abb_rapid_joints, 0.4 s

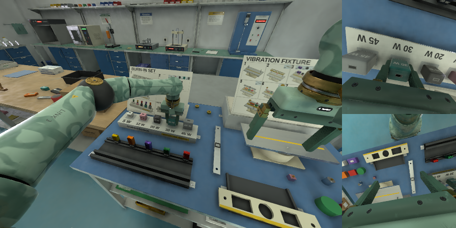R joints 137 43 -103 115 -97 110 -147, 412 -175 239, 0 0 -100, 0 100 0, 110. L joints 103 17 -108 60 128 -92 68, 621 146 25, -1 0 -100, -1 100 0, 43. Torso joints 272. Base. Camera 174 24 456, 74 22 -63, 28 -96 0
T_ROB_R: MoveAbsJ [136.8,43.2,-103.3,115.3,-96.6,110.1,-146.5], vmax, fine, tool0;
T_ROB_R: g_MoveTo 110.0;
T_ROB_L: MoveAbsJ [102.8,17.2,-107.8,59.5,128.5,-92.0,68.4], vmax, fine, tool0;
T_ROB_L: g_MoveTo 43.4;
Set_torso [272.4];
Set_base [0.0,0.0,0.0];

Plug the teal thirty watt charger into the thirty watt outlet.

T_ROB_R: MoveAbsJ [136.8,43.1,-103.4,115.0,-96.6,110.1,-146.8], vmax, fine, tool0;
T_ROB_L: MoveAbsJ [101.6,16.8,-107.8,58.6,127.5,-91.0,67.7], vmax, fine, tool0;
T_ROB_L: g_MoveTo 33.4;
Set_base [-0.1,0.0,0.0];
